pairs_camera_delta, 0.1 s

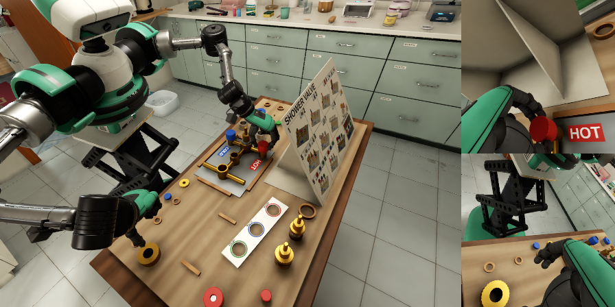R -203 167 519, 8 72 69, -16 -67 73, 66, tips 15 6 124, 24 87 126, 6 87 125, -10 40 66, -22 39 59. L 115 -31 785, 8 71 70, -98 -6 18, 31, tips 16 -23 124, 24 -69 126, 6 -68 126, -10 -40 66, -22 -39 59. Base. Camera 604, -8 -72 -69

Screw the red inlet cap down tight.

R: position x=+0 y=+1 z=+0 thumb thumb_x=+0 thumb_y=+0 thumb_z=+0 index index_x=+0 index_y=+0 index_z=+0 middle middle_x=+0 middle_y=+0 middle_z=+0 ring ring_x=+0 ring_y=+0 ring_z=+0 little little_x=+0 little_y=+0 little_z=+0 | L: position x=-1 y=+0 z=-1 rotation rx=+1.7 ry=+18.5 rz=+18.2 grip=-16 thumb thumb_x=+1 thumb_y=-21 thumb_z=-5 index index_x=-1 index_y=+9 index_z=-2 middle middle_x=+0 middle_y=+9 middle_z=-3 ring ring_x=+0 ring_y=+0 ring_z=-3 little little_x=+1 little_y=-1 little_z=-2 | base forward=+0 left=+0 turn_left=+0.0
